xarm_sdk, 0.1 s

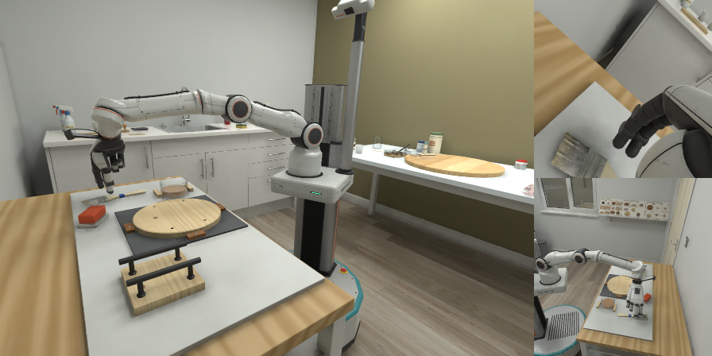R 672 -515 69, -2 3 -100, -33 -94 -2, 59, tips 22 26 177, 33 106 179, 9 107 178, -14 57 94, -30 56 85. Base. Camera 1226 455 395, -84 -47 -29, -49 87 2
arm.set_servo_cartesian([671.7, -515.5, 69.2, -178.9, 1.8, -19.5])
arm.set_gripper_position(366)
arm.move_thumb(21.6, 26.5, 177.0)
arm.move_index(33.4, 106.5, 178.5)
arm.move_middle(8.6, 106.5, 178.3)
arm.move_ring(-14.1, 56.9, 93.6)
arm.move_little(-29.9, 55.6, 84.7)
base.move(0.0, 0.0, 0.0)

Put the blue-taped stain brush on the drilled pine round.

arm.set_servo_cartesian([687.5, -527.2, 50.2, -179.1, -0.4, -19.4])
arm.set_gripper_position(365)
arm.move_thumb(21.7, 26.5, 177.1)
arm.move_index(33.4, 106.7, 178.5)
arm.move_middle(8.6, 106.7, 178.4)
arm.move_ring(-14.5, 57.0, 92.8)
arm.move_little(-29.9, 55.7, 84.4)
base.move(-0.2, -0.2, 0.0)
